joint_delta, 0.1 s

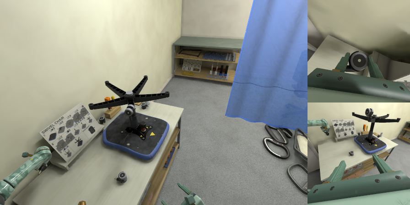R joints 82 71 -26 134 120 -64 8, 491 -169 1059, 51 78 -37, 86 -43 27, 81. L joints 63 89 -45 85 80 -104 135, 461 739 827, -1 66 -75, 97 18 14, 53. Torso joints 129. Base. Camera 161 -268 1745, 74 35 -57, 40 -92 -5

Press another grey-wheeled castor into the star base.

L549485551544527432537490 B500500500
